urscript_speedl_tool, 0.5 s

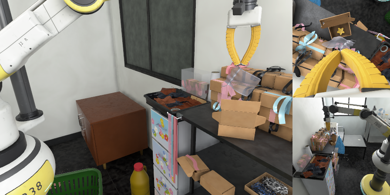R 300 125 628, 5 100 2, -91 4 41, 0. Camera 606, -2 33 94, 100 5 0

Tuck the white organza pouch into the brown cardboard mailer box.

speedl(in_tool([0.022, -0.014, 0.115, -0.07, 0.05, 0.02]), a=5)
rq_move(255)
